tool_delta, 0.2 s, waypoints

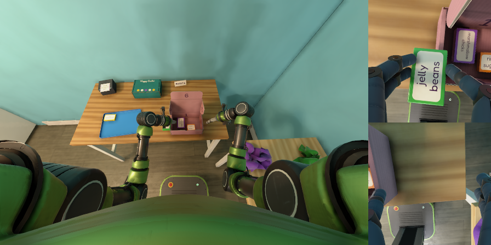R 233 728 408, -1 97 24, 100 0 3, 126, tips 0 -75 145, 12 74 147, -12 74 146. L -116 721 399, -1 91 40, 100 1 2, 44, tips 0 31 145, 12 -27 146, -12 -32 147. Base. Head 0 61. Camera 848, 0 87 49, 100 0 0

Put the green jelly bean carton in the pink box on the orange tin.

R500500500500500500499t500499500i500500500m500500500 L501574500499500500485t500490498i500505499m500514496 B500500500 E499500
